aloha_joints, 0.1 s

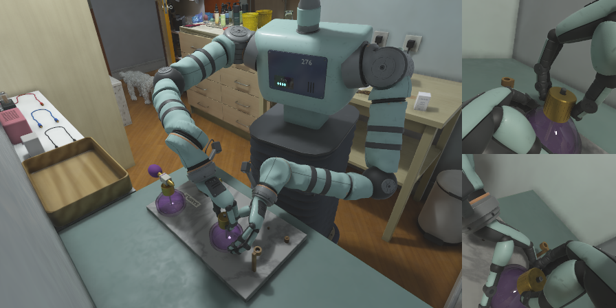R joints 86 28 -73 71 113 -61 -7, 553 53 99, -2 -2 -100, 22 97 -3, 27, tips 13 19 104, 18 60 105, 4 58 105. L joints 29 19 -41 106 -1 -81 151, 552 62 48, 65 -54 -53, -64 -77 1, 78, tips 13 13 102, 18 -77 106, 4 -78 106. Torso joints 225. Base. Camera 897 348 591, -65 -51 -57, -59 81 -4
[0.509, 0.338, -0.708, 1.857, -0.024, -1.422, 2.644, 0.96, 0.013, 0.013, 0.102, 0.018, -0.077, 0.106, 0.004, -0.078, 0.106, 1.502, 0.497, -1.269, 1.231, 1.970, -1.064, -0.119, 0.34, 0.013, 0.019, 0.104, 0.018, 0.060, 0.105, 0.004, 0.058, 0.105, 0.225, 0.000, 0.000, 0.000]

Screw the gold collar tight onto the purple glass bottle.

[0.509, 0.339, -0.711, 1.853, -0.032, -1.419, 2.647, 0.77, 0.011, -0.014, 0.107, 0.017, -0.057, 0.106, 0.004, -0.069, 0.106, 1.599, 0.558, -1.447, 1.428, 1.579, -0.914, 0.629, 0.13, 0.015, 0.037, 0.099, 0.017, 0.047, 0.102, 0.004, 0.053, 0.103, 0.225, 0.000, 0.000, 0.000]
